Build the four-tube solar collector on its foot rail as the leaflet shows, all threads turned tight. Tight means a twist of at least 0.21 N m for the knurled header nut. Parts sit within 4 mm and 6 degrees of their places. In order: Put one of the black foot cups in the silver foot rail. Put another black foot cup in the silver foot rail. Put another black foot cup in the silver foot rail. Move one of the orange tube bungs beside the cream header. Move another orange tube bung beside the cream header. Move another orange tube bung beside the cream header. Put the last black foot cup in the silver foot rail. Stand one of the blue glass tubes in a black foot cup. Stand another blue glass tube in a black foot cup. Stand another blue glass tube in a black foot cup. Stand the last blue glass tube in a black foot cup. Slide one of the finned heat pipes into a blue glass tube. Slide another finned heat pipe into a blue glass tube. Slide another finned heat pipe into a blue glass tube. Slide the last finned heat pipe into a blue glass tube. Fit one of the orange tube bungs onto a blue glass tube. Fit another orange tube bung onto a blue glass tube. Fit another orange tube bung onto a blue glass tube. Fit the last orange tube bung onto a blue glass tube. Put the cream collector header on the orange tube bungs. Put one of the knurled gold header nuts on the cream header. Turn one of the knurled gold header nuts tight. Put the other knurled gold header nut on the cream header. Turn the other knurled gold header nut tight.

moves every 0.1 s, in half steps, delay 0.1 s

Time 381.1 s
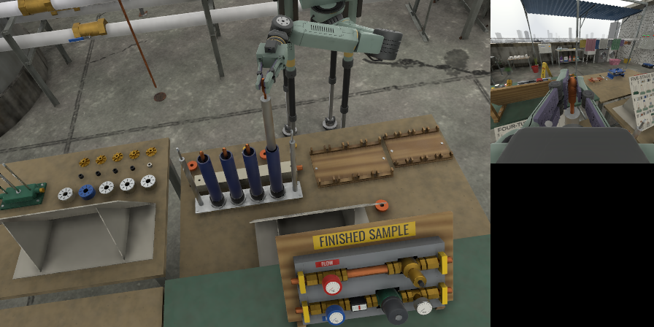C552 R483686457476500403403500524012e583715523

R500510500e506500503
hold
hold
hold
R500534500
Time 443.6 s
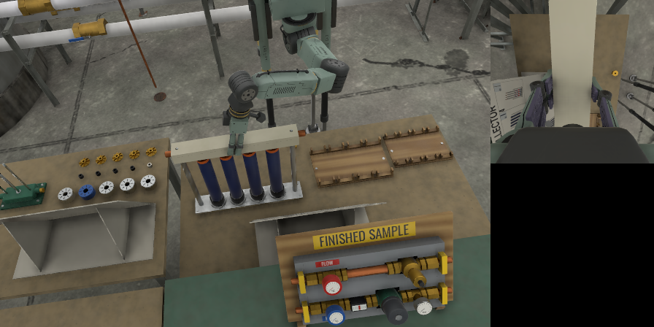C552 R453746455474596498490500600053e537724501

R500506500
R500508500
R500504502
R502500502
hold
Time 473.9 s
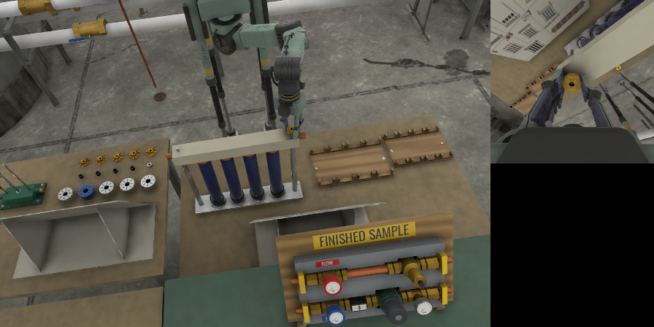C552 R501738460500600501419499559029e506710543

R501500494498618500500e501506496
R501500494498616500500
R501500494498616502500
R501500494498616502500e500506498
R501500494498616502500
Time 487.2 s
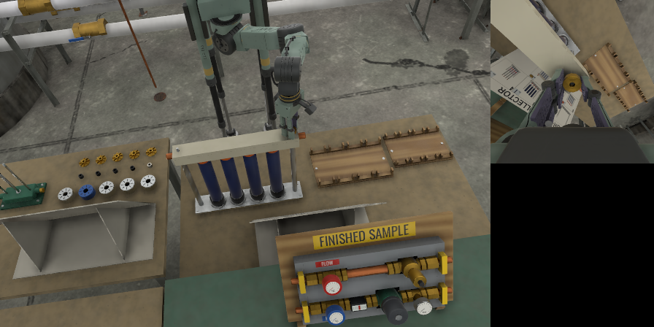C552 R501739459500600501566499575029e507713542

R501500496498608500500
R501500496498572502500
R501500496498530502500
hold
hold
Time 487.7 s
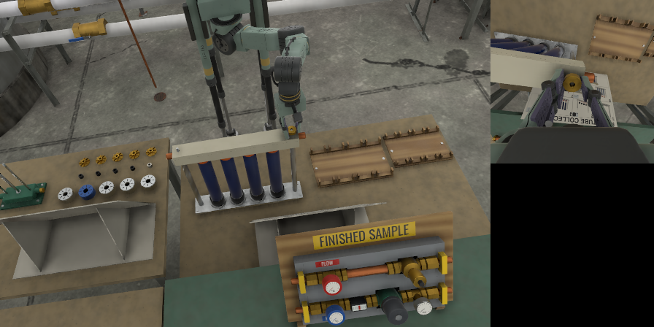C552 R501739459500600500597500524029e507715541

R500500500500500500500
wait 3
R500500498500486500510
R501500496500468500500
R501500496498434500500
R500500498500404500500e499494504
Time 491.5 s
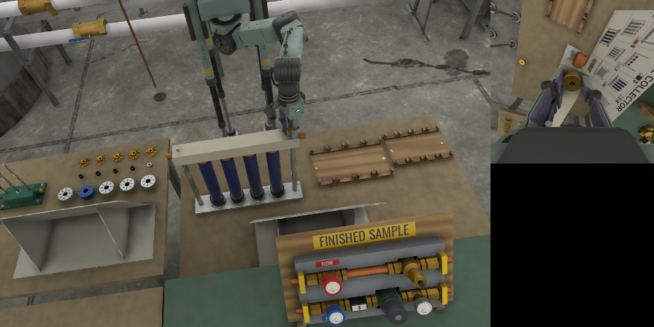C552 R500739459500600500541500409030e505705545

R503500496500616500500e503510494
R503500496500616500500
R501500496498614500500
R501500496498614500500e503510496
R501500496498614502500
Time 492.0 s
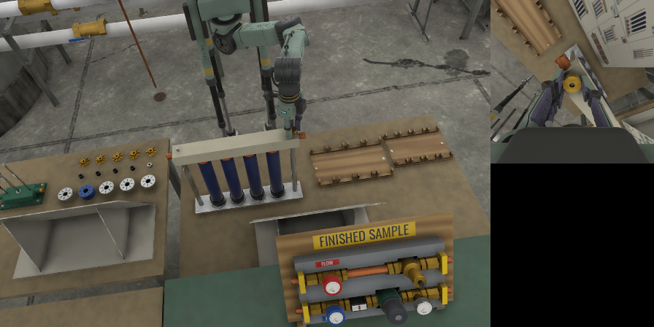C552 R501739459500600501445500417029e506708544

R501500496500618500500e499506496
R499500496500616500500
R498500498498616500500
R500500498498614500500e504508499
R500500498500616502500
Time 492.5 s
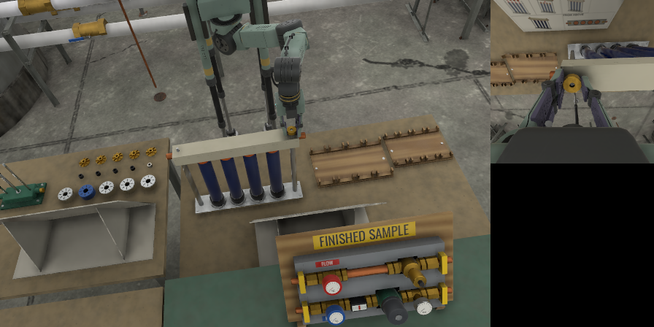C552 R501739459500600500400500504029e507710543

R501500496500616500500e499506496
R501500496500614500500
R501500496498614500500
R501500496498614502500e502506498
R503500496498614502500
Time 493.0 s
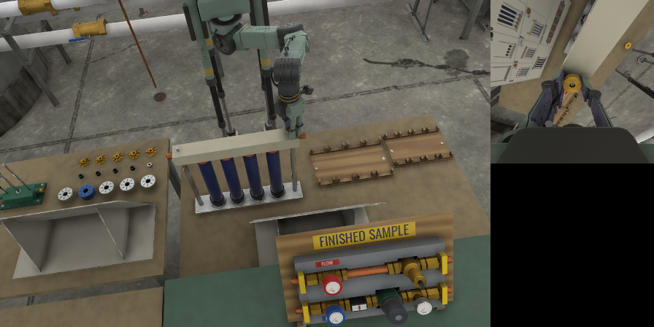C552 R501739459500600501451500587029e507713542

R503500496498616500500
R503500496498616500500e500504498
R501500496498616500500
R503500496498616500500
R501500496500610500500e498502498
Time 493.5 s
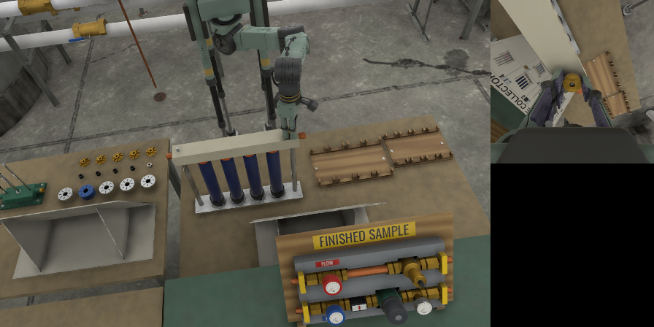C552 R501739460500600501548500588030e507714542

R501500494498574500500
R499500496498530500500
hold
hold
R498500498500518500490
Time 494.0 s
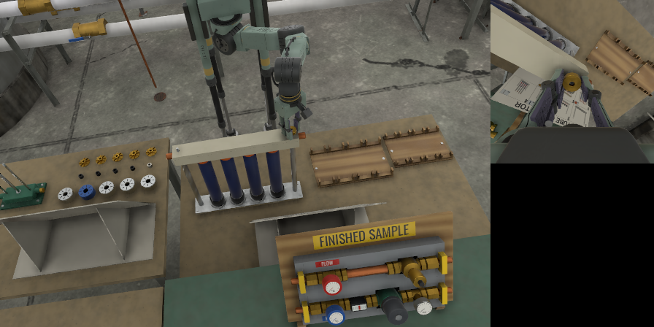C552 R501739459500600500579500561029e507714541

R498500498500530500500
R498500498500524502500
hold
hold
hold
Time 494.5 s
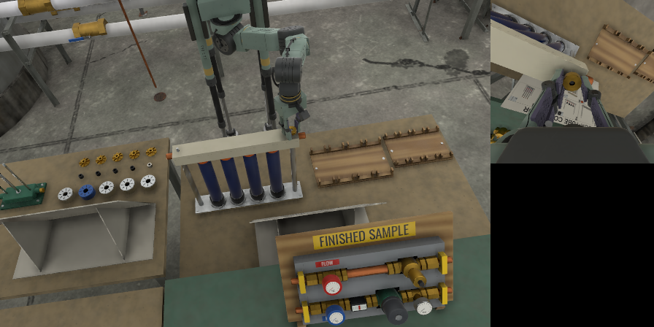C552 R501739459500600500587500550028e507715541

hold
R498500500500516500500
R498500500500526500500
R498500500500522500500
hold
hold
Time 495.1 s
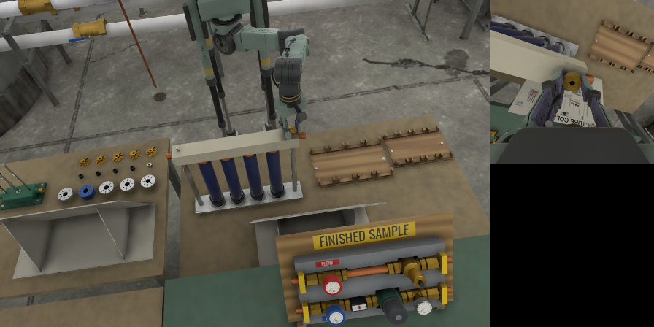C552 R501739459500600500592500540028e507715541

R498500500500504500513
hold
hold
hold
R502498500498500500500
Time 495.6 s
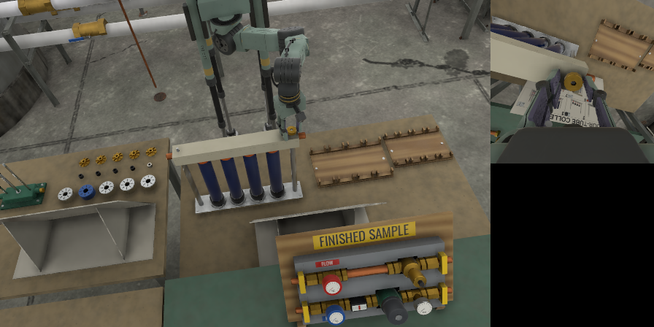C552 R501739459500600500592500539042e507715541

R502482500492500497500
R500464500487500494500
R500454500485500494500e507476523
R500460500487500494500e505476521
R500476498492500497500
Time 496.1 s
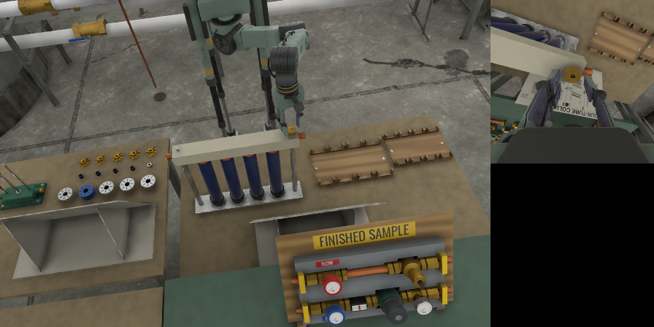C552 R501732459504600491592500539042e508712544

hold
hold
hold
R486504526498488502504
R469510550497476504500
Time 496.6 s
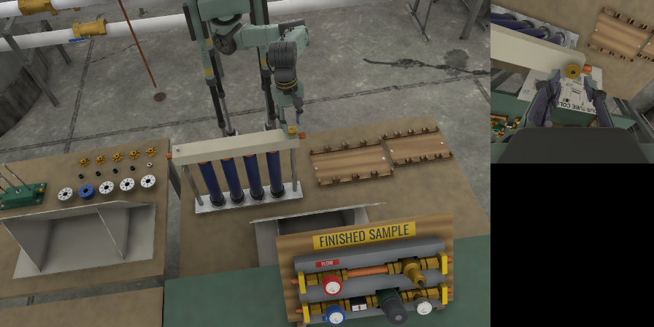C552 R501730459504599489592500539042e508710545

R459520567497468506500e546514552
R455528569499464508500e541500560
R453538566499462508500e534490563
R453546566501462506500e529498554
R454556561501462506500e527512542
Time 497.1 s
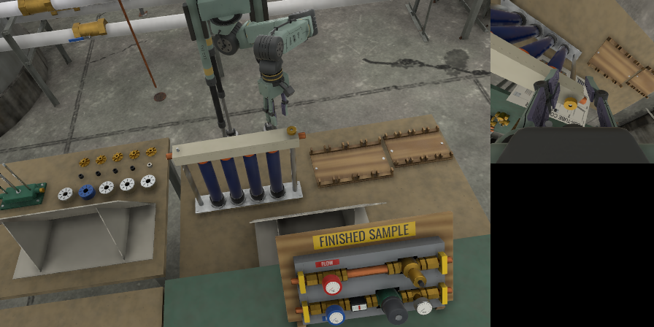C552 R489737476504599487576506565045e519711559

R455564555503462506500e524518533
R457572551503462506500e520520529
R455580549503462506500e517522522
R456588545503462504500e516526516
R458588541503462504500e511522509
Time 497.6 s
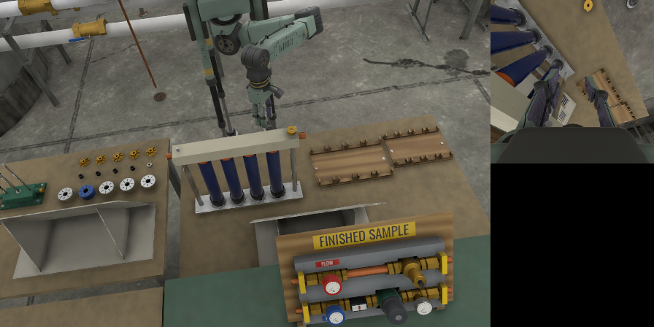C552 R478756489503599490549507587045e525716568

R458590541503462504500e509522507
R458592541503462504500e508522503
R460590541503462504500e506524499
R461590539503462504500e509540493
R461592539503462504500e508548489
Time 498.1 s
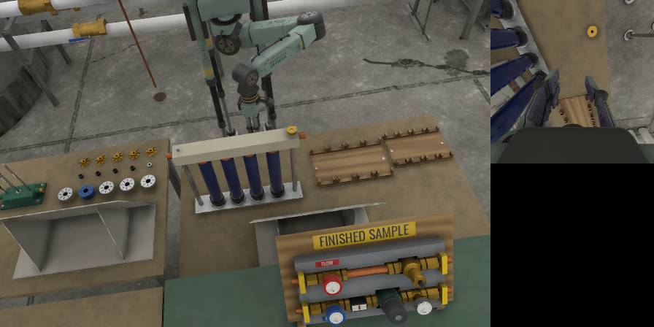C552 R467780500503600494516506599046e527721569

R461590537503464504500
R463590538503464504500
R463590539503462504500
R465588538503464504500e496536483
R467582534504466503500
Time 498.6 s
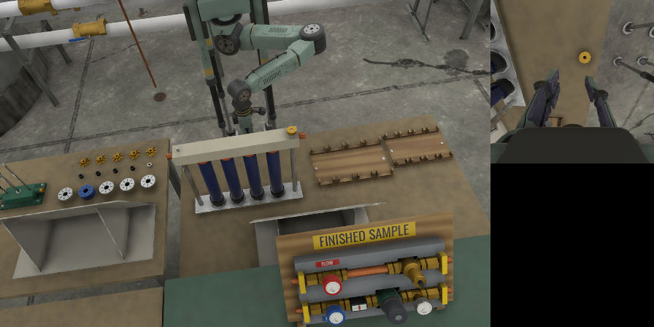C552 R457804510501600498482502598046e528733566

R474564527504474503500
R481546520502482502500
R491526509500490502500
R497508504500496500500
R500500500
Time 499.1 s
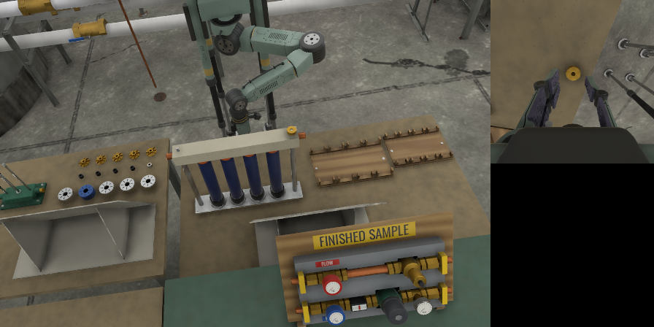C552 R452817515500600499465500594046e528741563

hold
hold
hold
R498526500
R498550502
R498556502
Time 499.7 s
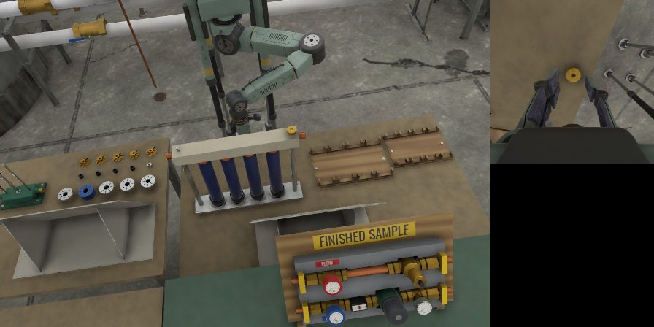C552 R451820516500600500465500594046e527742562

R500544500
R500524500
hold
hold
R500498500500500500474
hold
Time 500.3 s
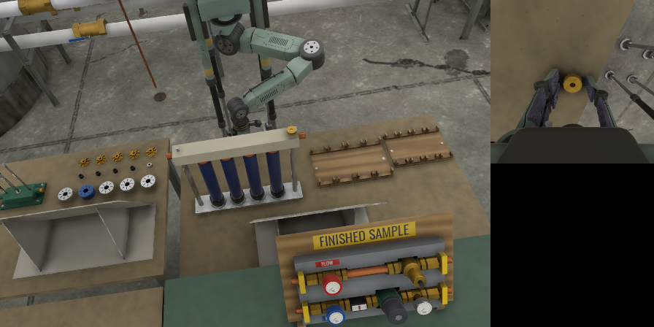C552 R451828516500600500465500594046e527747561

hold
hold
hold
hold
hold
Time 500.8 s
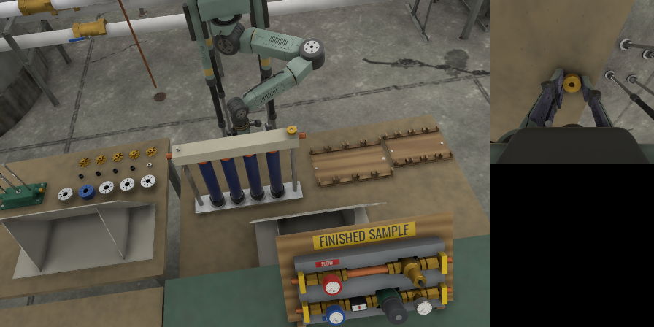C552 R451828516500600500465500594030e527747561

hold
hold
hold
R500466498500498500500e502476500
R497430496500494500500e500454500
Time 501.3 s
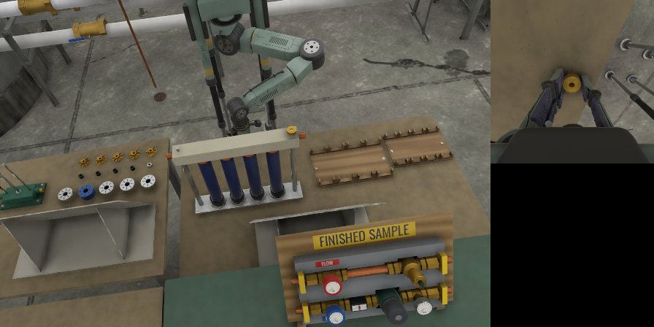C552 R451828516500600500465500594029e527747561

R492404487500484500500
R485402478500474498500
R480406469500466498500
R474414466500462498500e474452464
R474418464500460498500e470448464
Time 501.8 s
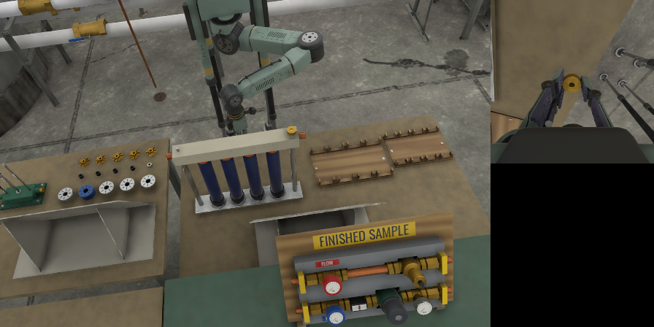C552 R449806511501600499450501586029e525736558

R476420465500462498500e468450466
R474418464500460498500e470452468
R474422464500462500500e467454472
R474424464500462500500
R474422464500462500500
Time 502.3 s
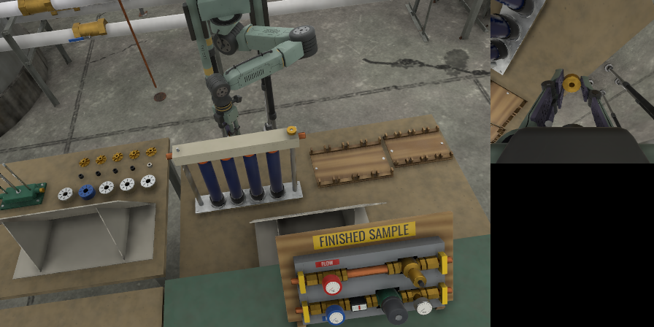C552 R442784502502600500422502563029e517722550

R475420462498460500500
R475424462498460502500e464452481
R473424462500460502500e462452483
R473424462500462502500e463472475
R473426462498462502500e462488469
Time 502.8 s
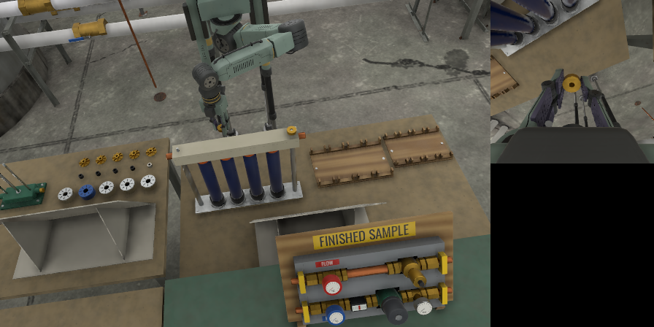C552 R435764492501600501405501532029e508710544

R473430458498462502500
R470434454500462502500
R465436447500460500500
R463444441498462500500e438480464
R462450435498462500500e435496457
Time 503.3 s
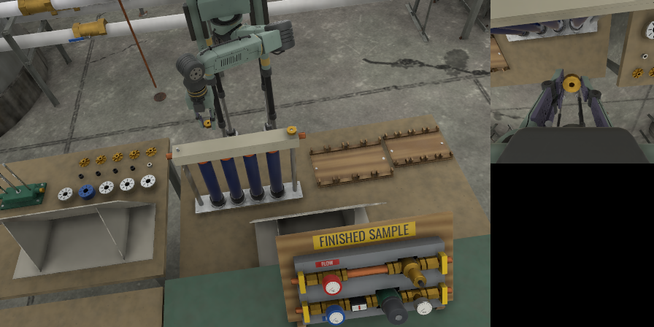C552 R427745481500600501400500496029e495704536

R459454428498460500500
R456460424498460500500
R454462419496462499500
R454466417496462499500
R458470422498466500500
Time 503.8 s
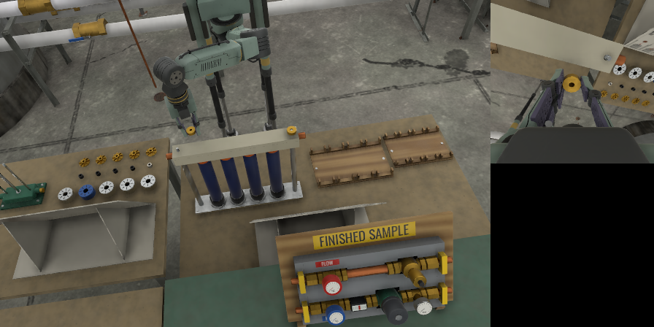C552 R416733462499600501407500462029e473702525

R464476435498470500500
R477490457496480499500
R487500476496488497500
R496506487
R499504494
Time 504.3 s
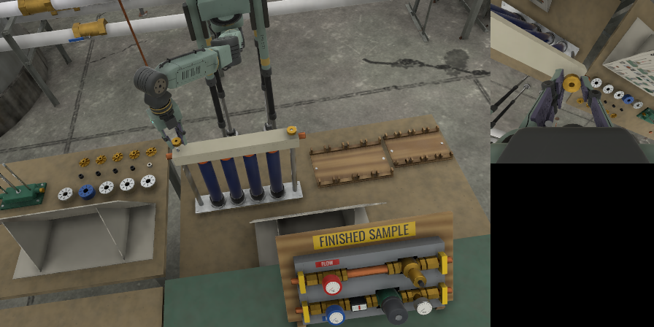C552 R409729448500600500419500442029e451703520

hold
hold
hold
R498502502
R497506504
R496508503
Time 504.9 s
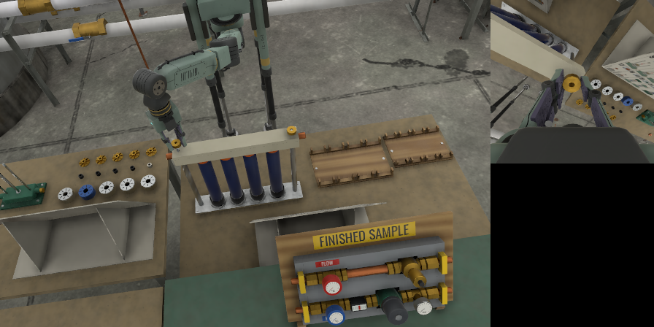C552 R408730447500600500419500442029e450703520

R496508503
R495510505
R495510505
R495510505e508496503
R495510505
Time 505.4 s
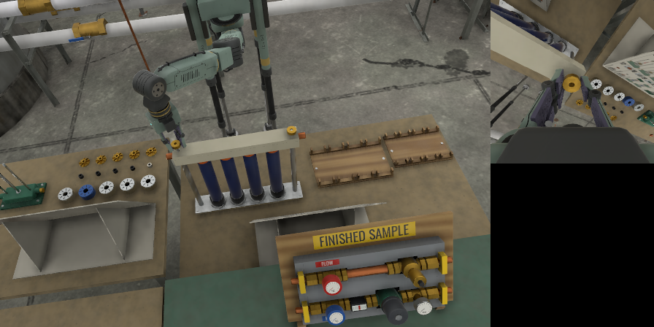C552 R407732448500600500419500442029e452704519

R497508506
R497508504
R498510502
R500512500
R502512500
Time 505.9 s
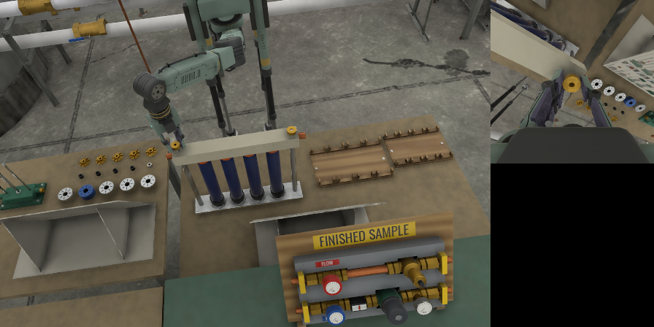C552 R406735449500600500419500442029e454704520

R502512500
R500498500
hold
hold
hold
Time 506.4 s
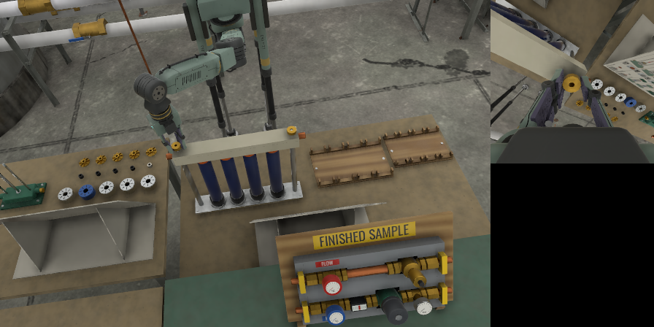C552 R406736449500600500419500442029e455704519

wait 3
R500502500
R500504500
R500506500
R500506500
R500506500
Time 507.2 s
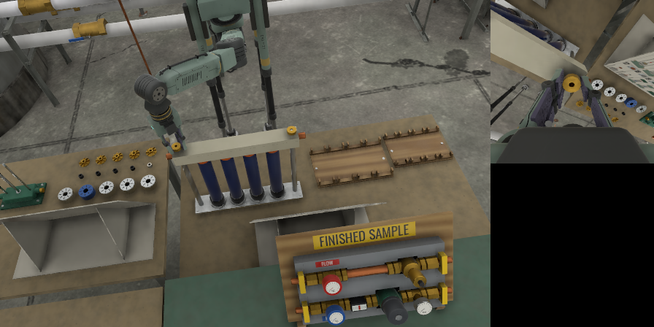C552 R406737449500600500419500442029e456705519

R500506500
R500506500
R500506498
R500506498
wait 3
R500506500
hold
R502508498
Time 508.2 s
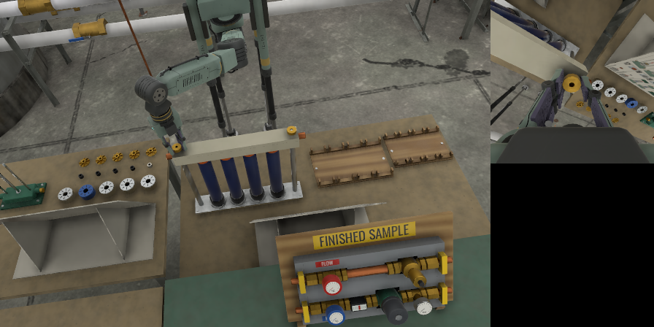C552 R406738450500600500419500442029e456705519

R503506496
R501506496
R498506498
hold
R499508496
R498508498
R498506500
hold
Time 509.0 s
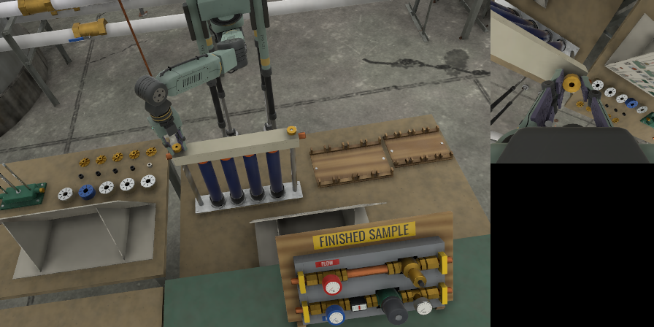C552 R406738450500600500419500442029e456706519

R498508502
R500508502
R502506502
hold
R502506500
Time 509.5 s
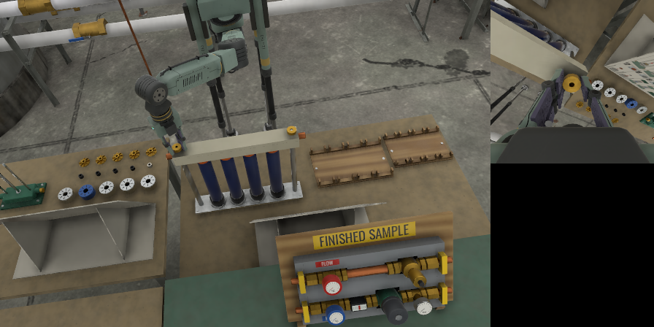C552 R406738450500600499419500442029e457705519

R504506501
hold
R506506499
R504506497
R505506495
hold
R505508493
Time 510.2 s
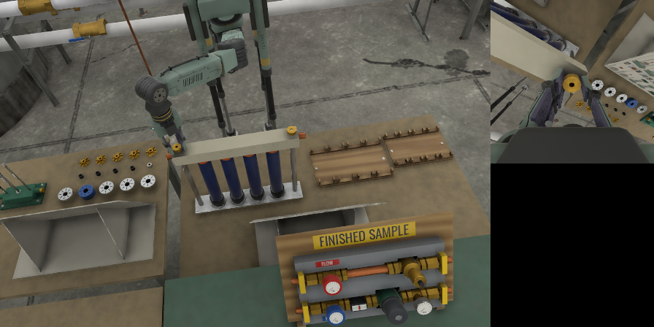C552 R406738450500600500419500442029e456706519

R503508492
R501508492
hold
R501508494
R501508496
R500508500
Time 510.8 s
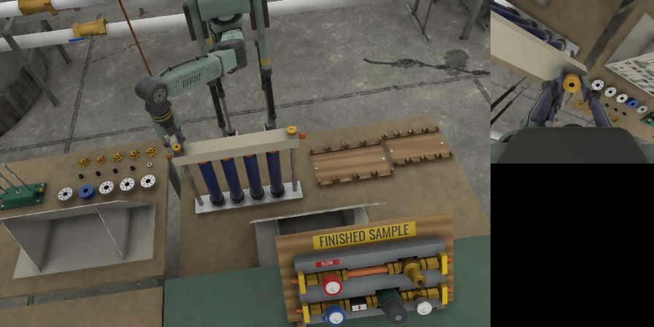C552 R406738450500600500419500442029e456706519

R500508502
R499508504
hold
hold
R500506502
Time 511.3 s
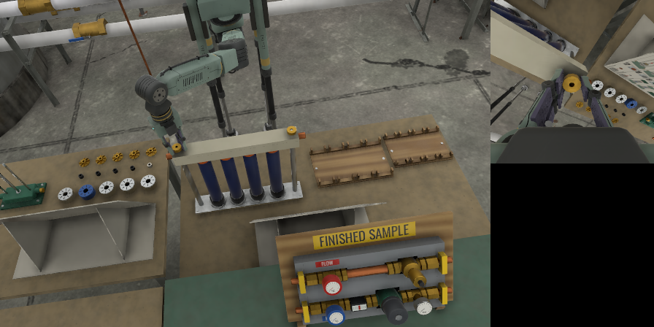C552 R406738450500600499419500441029e457706519

R498506502
R497506504
R497506508
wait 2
R496506503
R496506501
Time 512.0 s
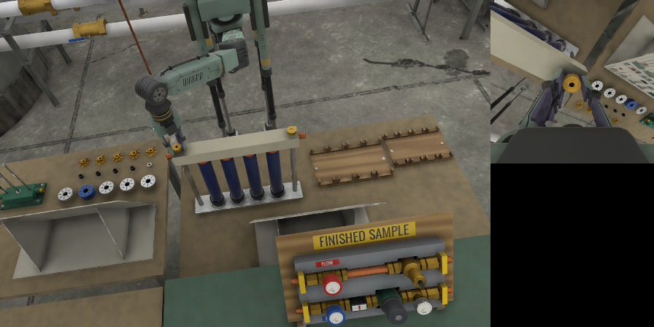C552 R406738450500600498419499441029e457705519

R496506499500500500500
R498504498
R498502498
R499498496
R501500496
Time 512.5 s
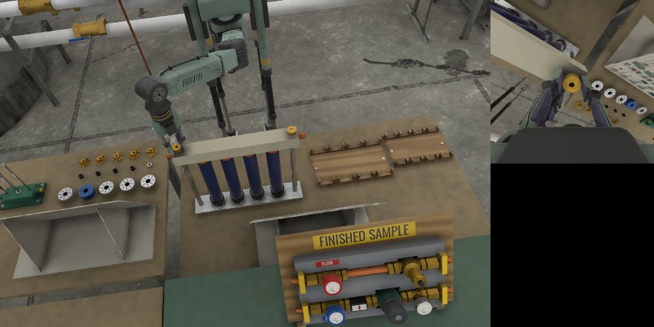C552 R406738450501600499419500441029e457706519

R500502498
R500506498
R501510496
hold
R503510492
R503510490
R501508490
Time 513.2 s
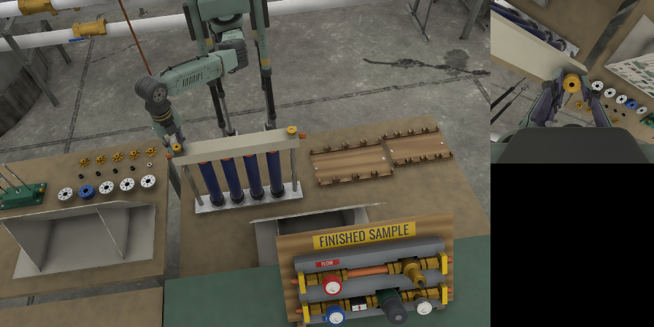C552 R406738450501600499419500441029e457706519

hold
R501508494
R502510498500498498500
hold
R502508500
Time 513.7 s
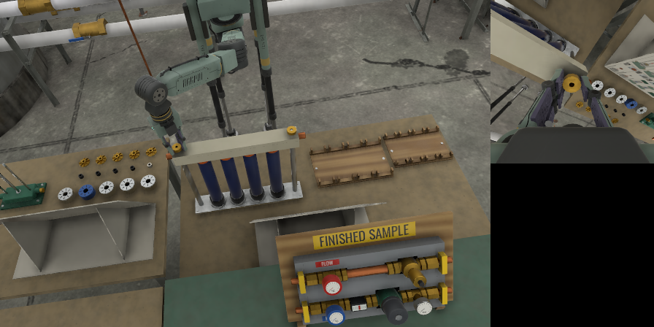C552 R406738450501600499419500441029e456706519

R502504502
R502502502
R500502502502502500500
R500504500
R501506508
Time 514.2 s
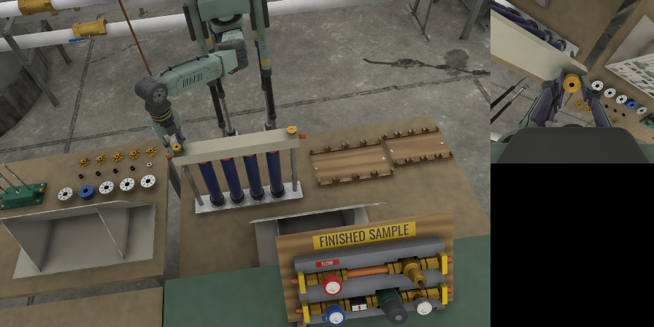C552 R406738450500600499419500441029e457706519

R505506511
hold
R505504509
R503502504
R502500500
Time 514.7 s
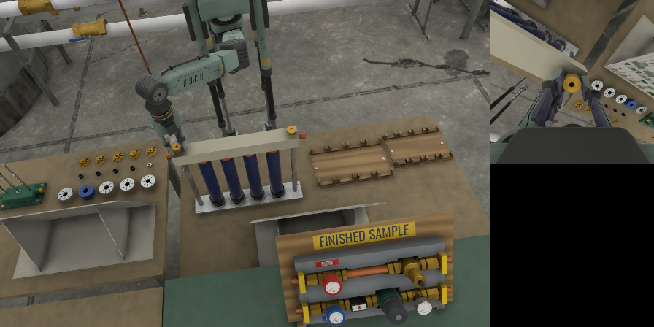C552 R406738450500600498419499441029e458706519

R501500496502498498500
R499502494
R499504492
R499506492
R499510494
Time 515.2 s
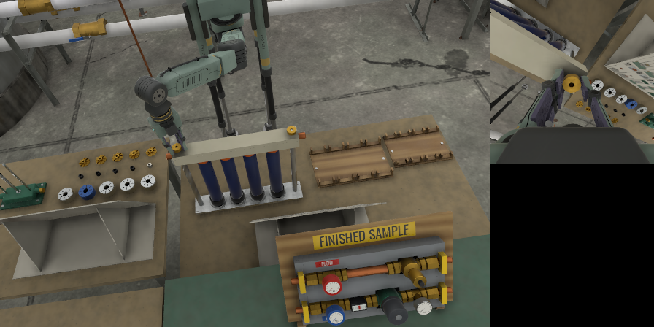C552 R406738450501600500419501441029e456707519

hold
R501508496
R500504498
R502502500
R502504502
hold
R500506502
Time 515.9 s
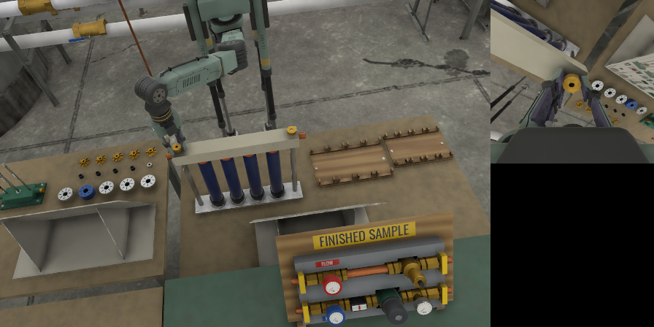C552 R406738450501600500419500441029e456706519

R502506502
R504506503
R506506501
hold
R508506499
R508506497
R510506497
R513506496
R515506492
R513504492
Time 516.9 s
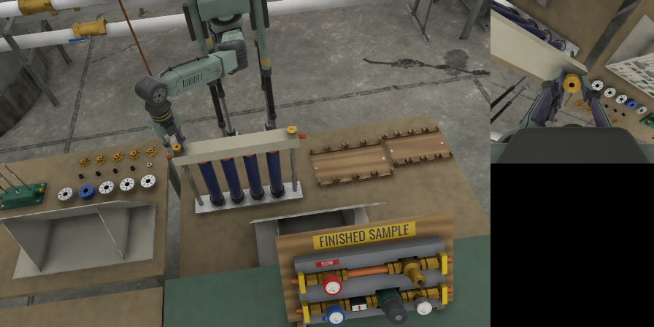C552 R406738450500600500419500441029e457707519

R509502491
R505500493
R503500494498496498500
R503504496
R503506496
